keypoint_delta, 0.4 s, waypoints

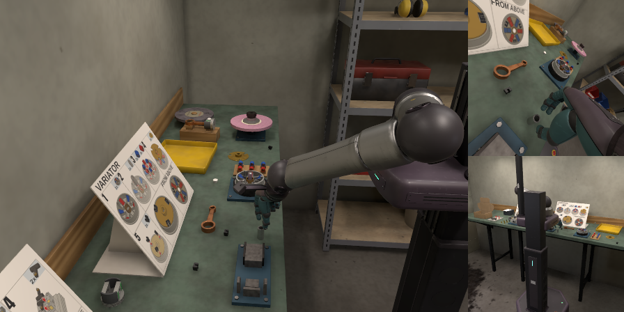R 84 643 883, 1 100 0, -16 0 99, 29, tips 15 25 124, 23 70 126, 6 69 125, -10 40 65, -22 39 59. Base. Camera 709, 0 44 90, 100 0 0

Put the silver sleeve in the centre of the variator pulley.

R499504500500500496498500505t500499501i500501500m500501501r500500500l500500500 B500500500
